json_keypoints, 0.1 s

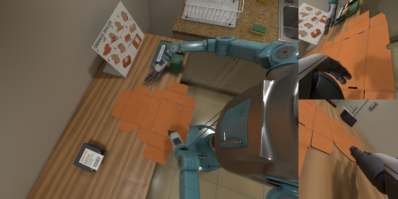R 564 -278 904, 10 17 -98, 57 80 20, 30, tips 56 104 74, 27 143 97, 4 153 102. L 340 130 959, 0 4 -100, -63 78 3, 62, tips 15 -9 124, 21 -85 125, 4 -86 125. Base. Camera 398 228 1762, 18 -34 -92, -94 -32 -7
{"right": {"points": [551.4, -298.2, 1021.2, 549.7, -297.8, 898.6, 577.9, -258.1, 908.5], "thumb": [55.7, 103.8, 74.0], "index": [26.7, 143.5, 97.1], "middle": [4.0, 153.4, 102.3]}, "left": {"points": [340.5, 124.7, 1078.6, 314.6, 161.4, 960.0, 366.1, 97.9, 957.3], "thumb": [15.2, -8.6, 124.4], "index": [21.2, -85.2, 125.3], "middle": [4.0, -85.6, 125.5]}, "base": [0.0, 0.0, 0.000]}

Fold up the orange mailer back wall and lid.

{"right": {"points": [554.8, -301.9, 1017.3, 555.5, -300.8, 894.8, 582.5, -260.4, 905.4], "thumb": [55.6, 103.8, 74.3], "index": [26.7, 143.6, 97.0], "middle": [4.0, 152.7, 102.9]}, "left": {"points": [301.8, 102.9, 1063.6, 281.2, 138.6, 943.9, 322.8, 69.9, 943.2], "thumb": [15.2, -8.9, 124.4], "index": [21.2, -84.2, 125.3], "middle": [4.0, -85.4, 125.5]}, "base": [-0.1, 0.0, 0.000]}
